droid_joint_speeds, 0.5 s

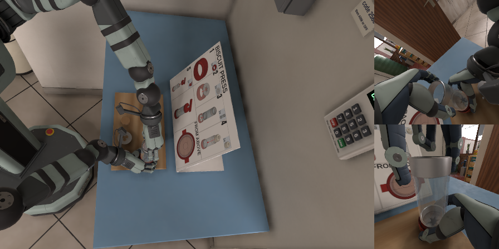R joints 77 9 66 83 13 52 0, 579 90 25, 33 67 -66, 89 -45 0, 55, tips 12 2 105, 20 68 105, 6 70 105, -8 36 47. L joints 126 9 15 91 -11 -12 -46, 573 87 131, -1 0 -100, -65 76 1, 64, tips 13 1 104, 19 -76 105, 5 -76 105, -8 -35 51. Torso joints 771. Base. Camera 650 -200 917, 1 48 -88, 91 35 20

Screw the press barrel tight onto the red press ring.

[0.00, 0.00, 0.00, 0.00, 0.00, 0.00, 0.00, 0.50, 0.000, 0.000, 0.000, 0.000, 0.000, 0.000, 0.000, 0.000, 0.000, 0.000, 0.000, 0.000, 0.08, -0.49, 0.37, 0.15, 1.44, 0.43, 2.15, 0.22, 0.000, -0.002, 0.000, 0.002, 0.000, 0.000, 0.000, 0.000, 0.000, 0.000, 0.001, 0.005, 0.000, 0.000, 0.000, 0.000]
